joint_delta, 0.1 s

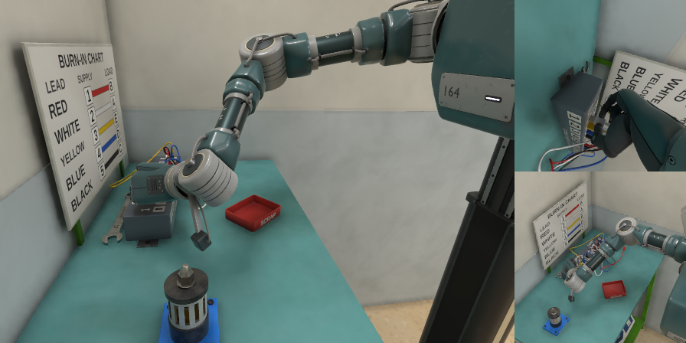R joints 79 18 -116 80 25 -99 53, 620 -178 901, 1 -90 -44, 100 3 -3, 4, tips 18 33 107, 19 58 109, 7 45 62, -10 43 55, -22 43 50. Torso joints 739. Base. Camera 520 414 1194, -18 -90 -39, -98 18 4

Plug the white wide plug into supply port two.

R497497500495499502500496t501508496i501491495m500500500r500500500l500500500 B500500500
